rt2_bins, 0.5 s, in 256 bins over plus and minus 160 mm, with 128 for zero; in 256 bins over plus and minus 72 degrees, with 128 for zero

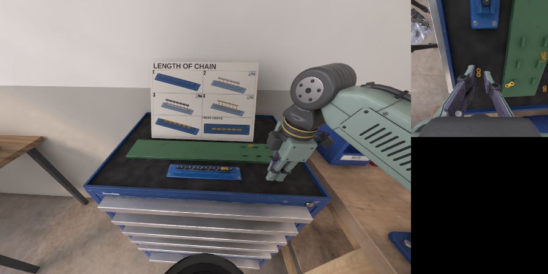R 494 -206 35, 6 0 -100, 99 -9 6, 18. Base. Head -1 37. Camera 243 -2 354, 80 -2 -60, -2 -100 0

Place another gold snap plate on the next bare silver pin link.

0 128 126 125 128 128 128 216 128 128 128 128 128
